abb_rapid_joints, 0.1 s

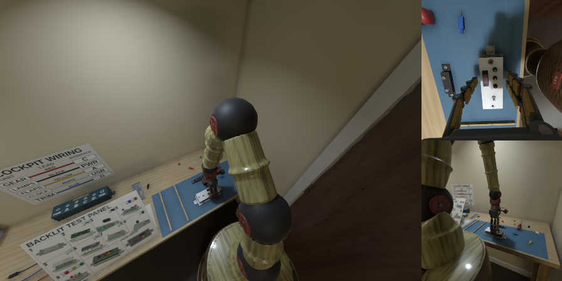R joints 3 16 24 124 0 16 -97, 423 -18 905, 0 0 -100, -100 -7 0, 72. Torso joints 280. Base. Camera 51 156 1774, 64 -30 -71, -43 -90 0
MoveAbsJ [2.6,15.9,24.2,124.1,-0.2,15.6,-96.6], vmax, fine, tool0;
g_MoveTo 72.3;
Set_torso [279.7];
Set_base [0.0,0.0,0.0];

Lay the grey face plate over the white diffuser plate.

MoveAbsJ [2.6,15.1,23.8,124.5,-0.2,16.4,-96.5], vmax, fine, tool0;
Set_base [0.0,0.1,0.0];
